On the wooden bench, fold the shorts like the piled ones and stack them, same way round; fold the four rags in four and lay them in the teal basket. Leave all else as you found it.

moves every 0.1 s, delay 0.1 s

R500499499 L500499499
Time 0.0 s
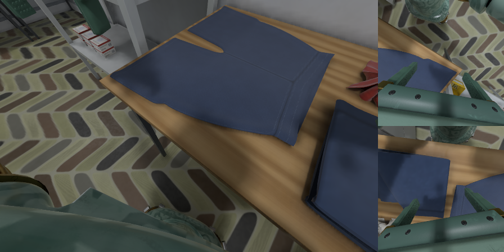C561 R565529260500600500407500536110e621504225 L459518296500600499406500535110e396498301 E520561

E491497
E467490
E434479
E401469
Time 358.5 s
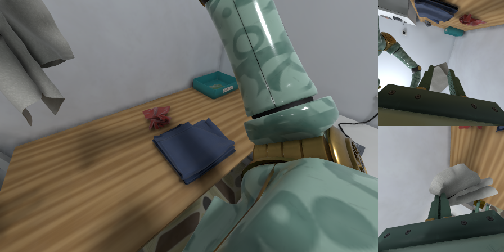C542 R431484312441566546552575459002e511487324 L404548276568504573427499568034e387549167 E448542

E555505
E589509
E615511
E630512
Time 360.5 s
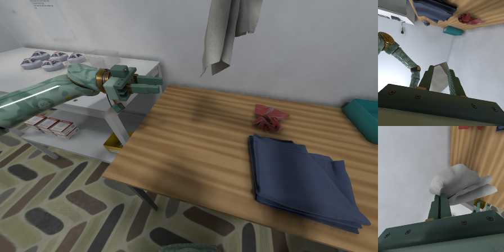C547 R522482334501566575498575434002e581485279 L478546333600503495505498600036e380548278 E500547

R501499499500508500500 L510497498502488493500
R501499499501509500500 L510497498503486493500
R500499499501510500500 L510497497502486493500
R500499499500510500500 L510497497502487493500
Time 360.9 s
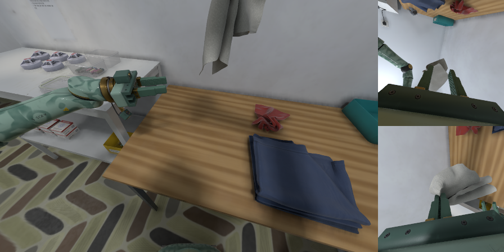C547 R522482334512566574489575435002e576482277 L483545332599492515485496599037e377554274 E500547

R500499499500509500500 L511497498503486493500
R501500499500509500500e490491493 L511497498503486493500
R501499499500509500500 L511497498502487493500
R500499499500509500500 L511497498502487493500
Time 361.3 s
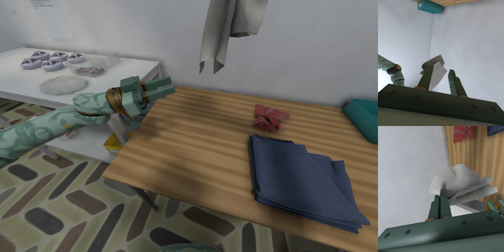C547 R522482334521566572481575436002e573480275 L487544332593483532467495594037e378561272 E500547

R500499500501509500500 L511497498502486493500
R500500500500509500500 L510497498502486493500
R501499499500509500500e486493493 L510497498503486493503
R500499499500509500500 L511496498503486493500
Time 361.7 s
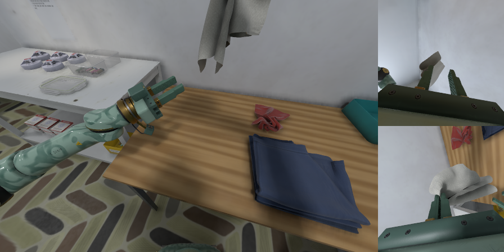C547 R522482334530566568473575439002e567477273 L492543331583472549448496585037e385575270 E500547

R500499499500509500500 L511496498502487493500
R501499499500507500500 L508498498502489494500
R501499499501505500500 L505498498501492496500
L503498498500496498500
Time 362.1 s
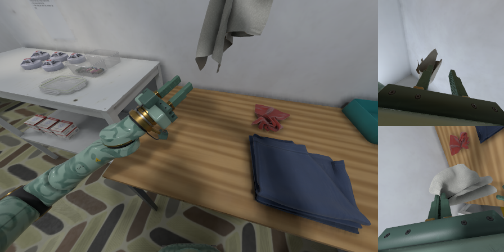C547 R522482334538566564466575443002e562475271 L496542331570464562434499575040e397591268 E500547

R499499499500501501500
L500500500
hold
hold
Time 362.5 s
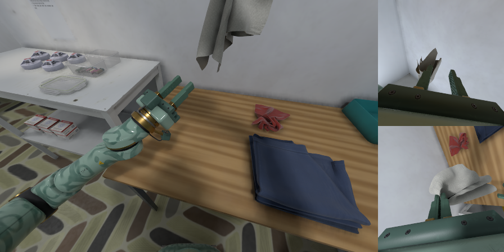C547 R522482334539567564464575444002e561475271 L497542330568463563432500573040e400593268 E500547

hold
R501500499
hold
hold
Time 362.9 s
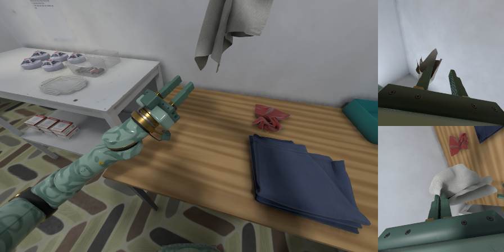C547 R522482334539567564465575444002e561475271 L497542331568463563432500573040e400593268 E500547

R500500499
hold
hold
hold
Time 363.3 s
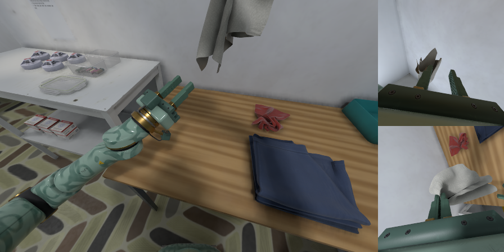C547 R522482334539567564465575444002e561475271 L497542330568463563432500573040e400593268 E500547

hold
hold
hold
hold
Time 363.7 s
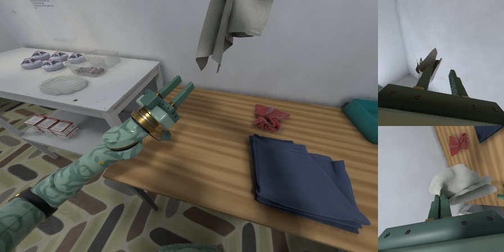C547 R522482334539567564465575444002e561475271 L497542330568463563432500573040e400593268 E500547

hold
hold
L505496503500500500497
L510492507
L515489510500500500494
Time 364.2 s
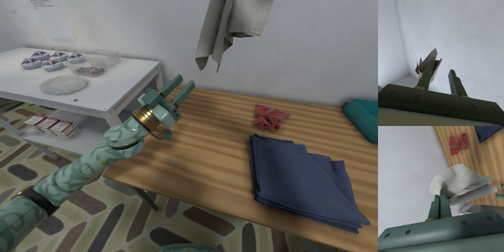C547 R522482334539567564465575444002e561475271 L498541332568463563432500573037e401593269 E500547

L518488513500500500494
L518488514
L516489513
L515490512
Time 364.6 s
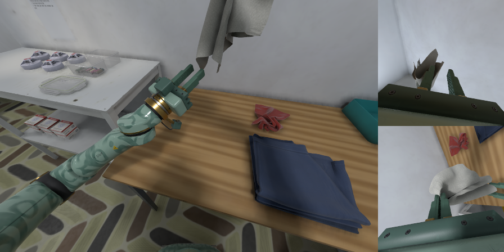C547 R522482334539567564465575444002e561475271 L505536337568463563432500573031e408590277 E500547

L513491511
L510493509
L507496506
L503498503
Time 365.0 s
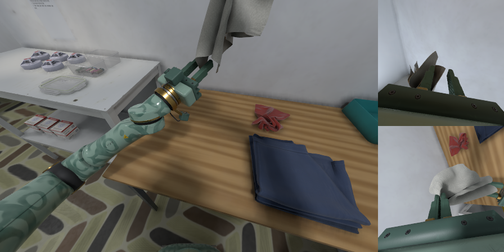C547 R522482334539567564465575444002e561475271 L510532342568463563432500573031e414587283 E500547

hold
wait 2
L500499499500500500469
hold
hold
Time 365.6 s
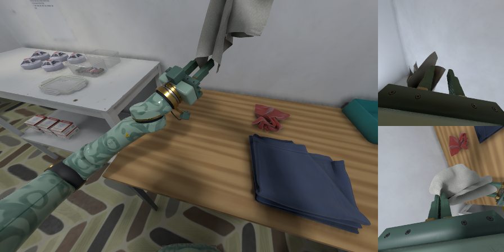C547 R522482334539567564465575444002e561475271 L511532343568463563432500573030e415587284 E500547

hold
hold
hold
R501502499501499501500 L495497500502501504500
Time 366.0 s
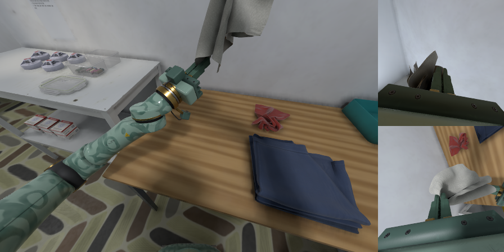C547 R522482334539567564465575444002e561475271 L511532343568463563432500573002e415587284 E500547

R503505499502497503500 L491495501503502508500
R504508499502494504500 L487492501504503513500
R506510499502493506500e528508506 L483489502506504516500
R506510499503493506500 L481489502506505518500
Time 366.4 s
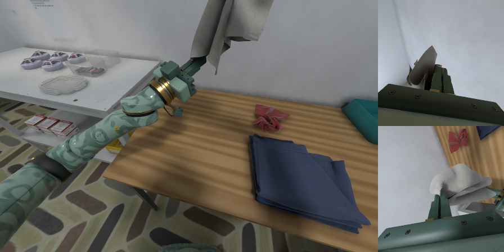C547 R523485334532566568465575444002e570477273 L506530343575470559435487575002e401571287 E500547

R505510498503493506500 L482489502506505518500
R504510499503493507500 L483488502506504518500
R504510499503493507500 L485488501506504518500
R503510498502493505500 L486488500508504517500
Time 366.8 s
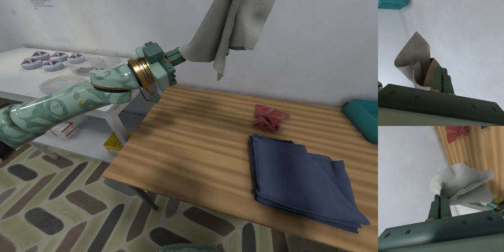C547 R525489334520565573464574444002e579482276 L500525344583483553445466576002e389550286 E500547

R502509498501494505500 L487487500510504515500
R502509499500495505500 L488487499512504514500
R503509499500495504500 L489488499513504514500
R502509499501495504500 L490488498513504514500
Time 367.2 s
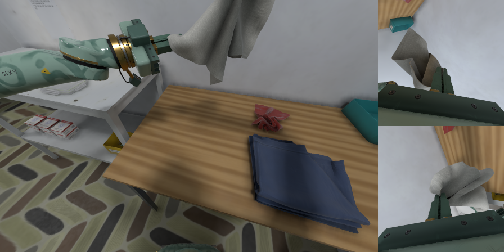C547 R527493334508565576463573442002e587489279 L494520345589496546459445573002e384527281 E500547

R502508498501496505500 L490487498513503514500
R502508498500496505500 L490487497513504514500
R502508499500495504500 L491487497513504514500
R501508499500495504500 L492488497513504514500e503477489
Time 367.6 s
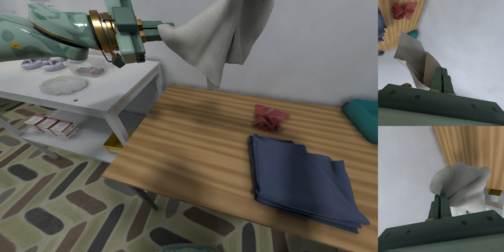C547 R528497333498564577462571440002e593495281 L489515344591505541477425561002e383512275 E500547

R501508498500496505500 L492488497513504513500
R501508498500496505500 L492487497513503513500
R501507499501495504500 L493488497513503514500
R501506499501495504500 L494488497513504514500
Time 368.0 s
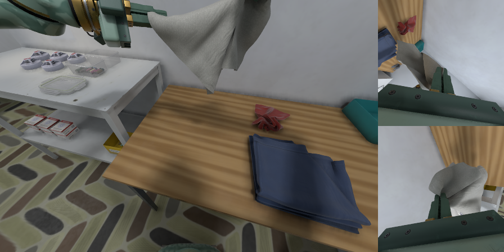C547 R528501333489563577462569438002e598501282 L485510343591516538496411546002e384503270 E500547

R500506499500495505500 L495488497513504513500
R499506499499495505500 L496489497514505512500
R500506499499495505500 L496489497515506511500
R499506499499495505500 L496489497515507510500
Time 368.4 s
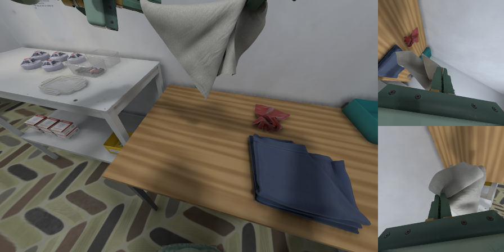C547 R529503333479562576462566435002e602507283 L483505342589526537517405527002e386497267 E500547

R499505499499496504500 L496489497515507509500
R498505499499496504500 L496489496515507509500
R498505499499495505500 L496489496515507509500
R498505498499495505500 L496489496515508509500
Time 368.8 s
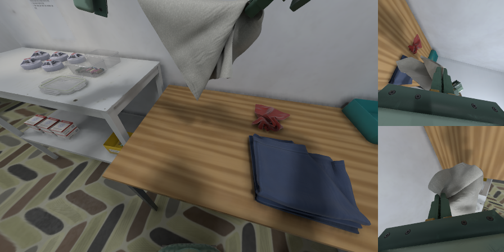C547 R528506333470561573462563432002e604513284 L481501340589531534532405502002e387496266 E500547

R498505498499495505500 L497489497515508509500
R498504499499495505500 L497490497515507509500
R498504499499495504500 L497490497515507509500
R498504499499495504500 L497490497515507509500
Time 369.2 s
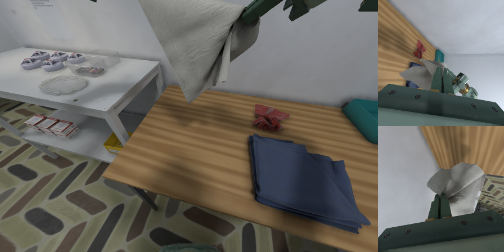C547 R527508333459559569463559428002e607521285 L479496339588536532544414474002e388494267 E500547

R497504499499495505500 L498490497514507509500
R497503499499495505500 L499490497515507509500
R498503499499496505500 L499491497515507509500
R498502499499496504500 L499491498515508508500
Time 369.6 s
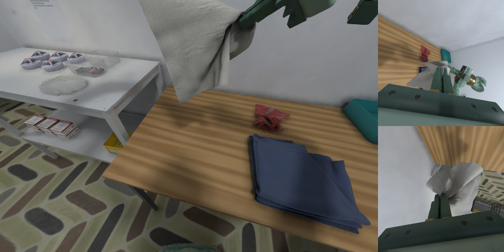C547 R526510333451557565465556425002e608525285 L478492338586540531551427454002e389493267 E500547

R498502499499496504500 L499492498516508508500
R498502499498496504500 L500492498516508508500
R498502499498496504500 L500492498515507507500
R498502500498496504500 L500492498515507507500e503496499
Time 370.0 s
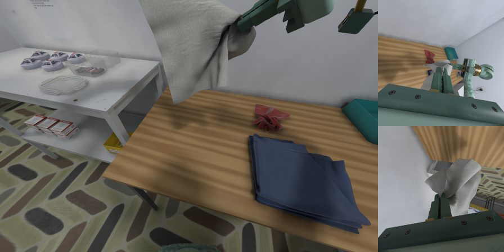C547 R525511333442555561466552421002e609530285 L478488337584544531551450430002e391492268 E500547

R498501499499496504500 L499493498516508507500e503496499
R498501499499496504500 L499493498516508507500
R498501500498496504500 L500492499516508507500
R497501500498496504500 L500493499515508507500
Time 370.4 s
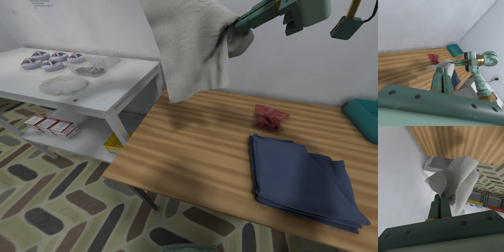C547 R524512333436553556468549419002e609533286 L478486337584545532547470417002e392491268 E500547

R497502499498496504500 L500493498515508507500
R498501499498496504500 L499493498516507507500
R498501500498496504500 L499493499516507507500
R497500500498496504500 L500494499516508507500
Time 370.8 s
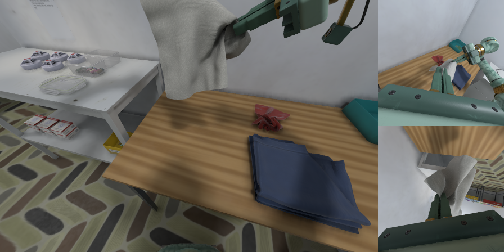C547 R523513333430550551470544415002e609537286 L478483337583546533539496408002e393491268 E500547

R498500500498496503500 L500495499515508507500
R498500499499497503500 L499496499512506506500
R498500499499498502500 L499496499509504504500
L500497499505502502500
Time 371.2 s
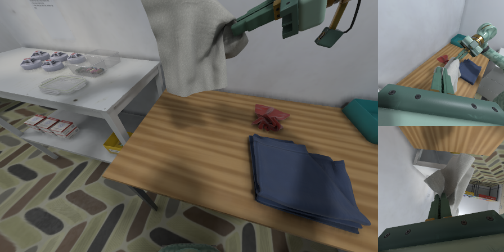C547 R522513333425547546473541413002e609540286 L478481337582547534528520406002e393491269 E500547

L500499499
hold
hold
R502499499500499502510
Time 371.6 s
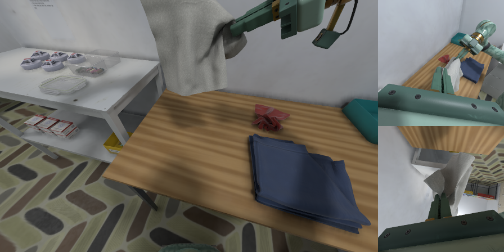C547 R522513333424547544474540412002e608540287 L478481337581547535526524407002e393491269 E500547

R502500498499498503528
R503503496498498504500
R503506495497497506500
R504514494496494509500
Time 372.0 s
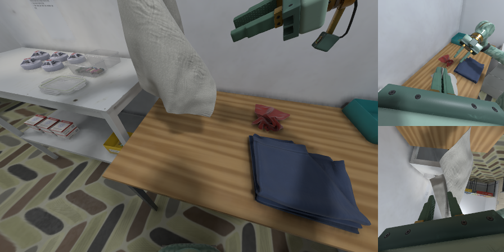C547 R523514332421545542474538411030e609543286 L478480337581547535526524407002e393491269 E500547

R505522494495492511504
R506529494494493512500
R505533493493493513500
R503533493493492512500
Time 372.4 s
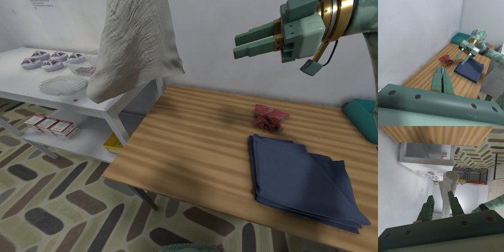C547 R525523330412534531477527406034e612556281 L478481337581547535526524407002e393491269 E500547

R500532495494492512500e494539485
R495530497493492512500
R491529499492491511500
R486527500493491510500
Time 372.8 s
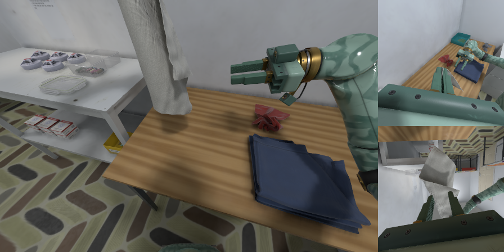C547 R525537328403519518485514402034e610574274 L478480337581547535526524407002e393491269 E500547

R483526500493492510500
R484522501494494508500
R488516501495495506500
R493508501
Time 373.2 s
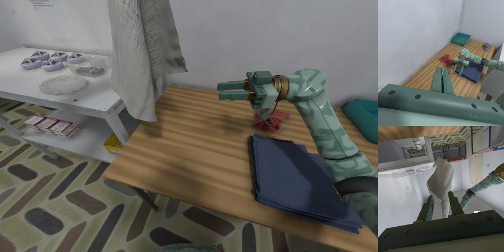C547 R519548329400506505496502400034e603584272 L478481337581547535526524407002e394491269 E500547

hold
hold
hold
R500500499
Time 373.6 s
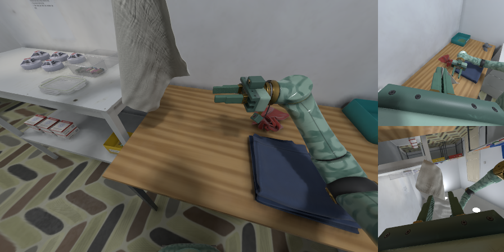C547 R517551329400503502498500400034e601586273 L478480337581547535526524407002e393491269 E500547

hold
hold
hold
hold
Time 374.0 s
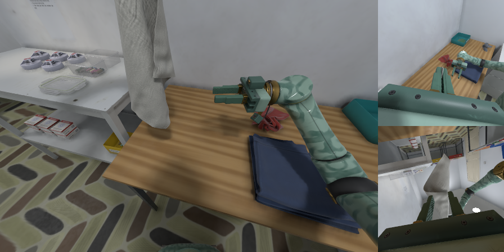C547 R517551329400504502498500400034e601586273 L478481337581547535526524407002e393491269 E500547

hold
hold
hold
hold
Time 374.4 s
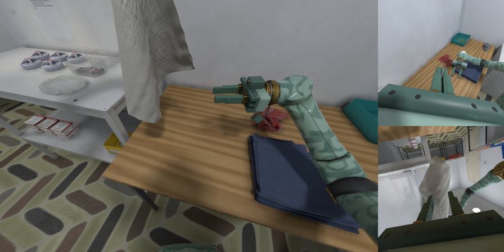C547 R517551329400504502498500400034e601586273 L478481337581547535526524407002e393491269 E500547

hold
hold
hold
hold
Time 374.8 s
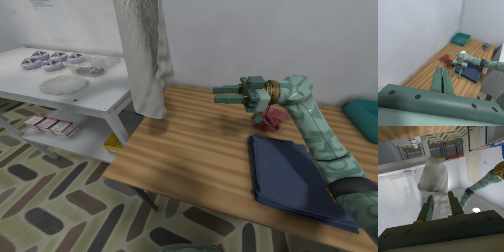C547 R517551329400504502498500400034e601586273 L478480337581547535526524407002e393491269 E500547

hold
hold
hold
hold
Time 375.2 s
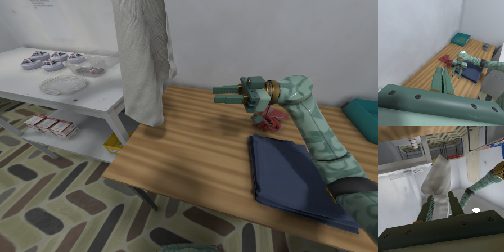C547 R517551329400504502498500400034e601586273 L478480337581547535526524407002e393491269 E500547

hold
hold
hold
hold
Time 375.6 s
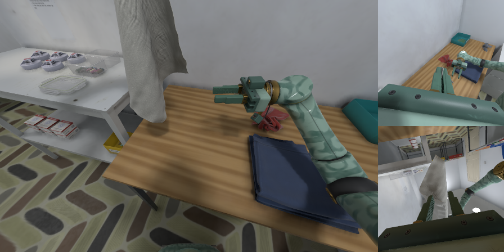C547 R517551329400504502498500400034e601586273 L478480337581547535526524407002e393491269 E500547

hold
hold
hold
hold
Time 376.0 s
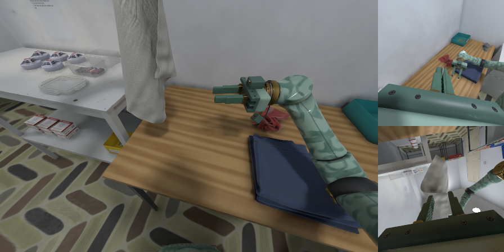C547 R517551329400504502498500400034e601586273 L478481337581547535526524407002e393491269 E500547

hold
hold
hold
hold
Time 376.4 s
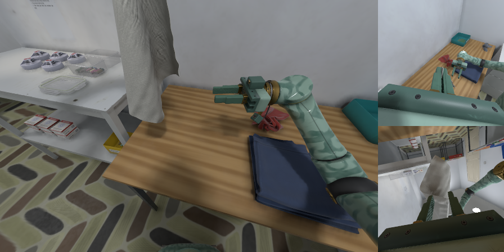C547 R517551329400504502498500400034e601586273 L478480337581547535526524407002e393491269 E500547

hold
hold
hold
hold
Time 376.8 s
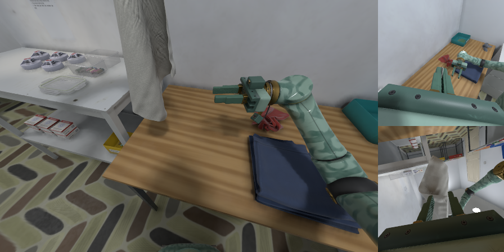C547 R517551329400504502498500400034e601586273 L478480337581547535526524407002e393491269 E500547

hold
hold
hold
hold
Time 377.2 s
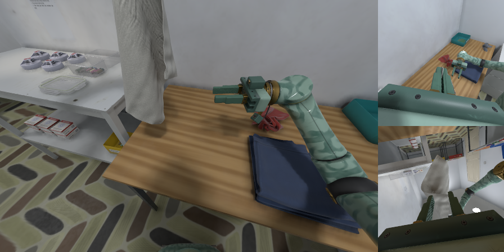C547 R517551329400504502498500400034e601586273 L478481337581547535526524407002e393491269 E500547

hold
hold
hold
hold
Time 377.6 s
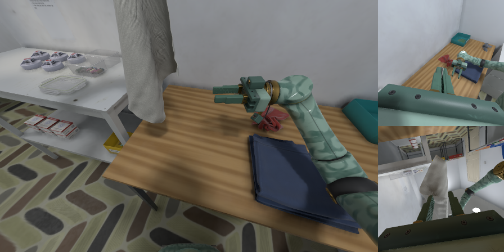C547 R517551329400504502498500400034e601586273 L478480337581547535526524407002e393491269 E500547

hold
hold
hold
hold
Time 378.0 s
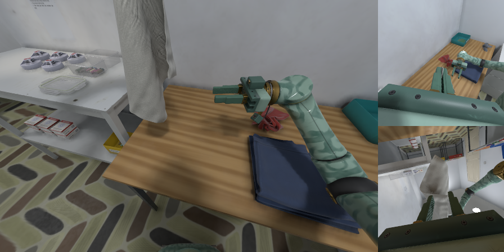C547 R517551329400504502498500400034e601586273 L478481337581547535526524407002e393491269 E500547

hold
hold
hold
hold
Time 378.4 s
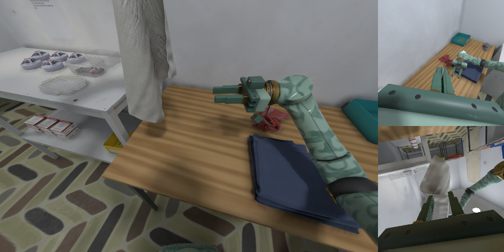C547 R517551329400504502498500400034e601586273 L478480337581547535526524407002e393491269 E500547

hold
hold
hold
hold
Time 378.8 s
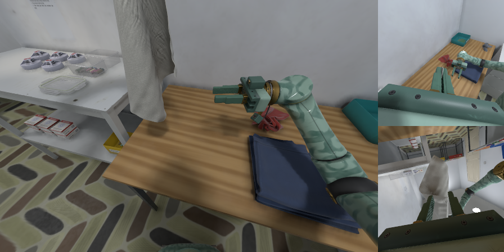C547 R517551329400504502498500400034e601586273 L478480337581547535526524407002e393491269 E500547

hold
hold
hold
hold
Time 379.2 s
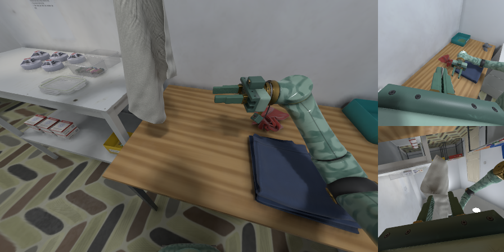C547 R517551329400504502498500400034e601586273 L478481337581547535526524407002e393491269 E500547

hold
hold
hold
hold
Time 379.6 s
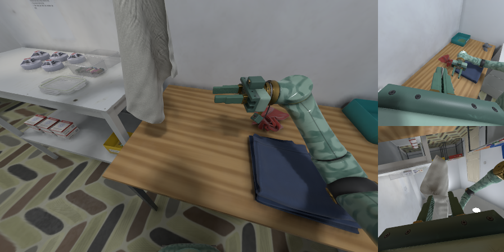C547 R517551329400504502498500400034e601586273 L478480337581547535526524407002e393491269 E500547

hold
hold
hold
hold
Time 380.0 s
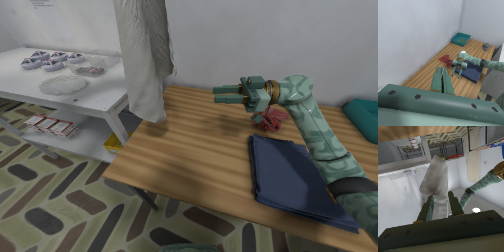C547 R517551329400504502498500400034e601586273 L478481337581547535526524407002e393491269 E500547

hold
hold
hold
hold
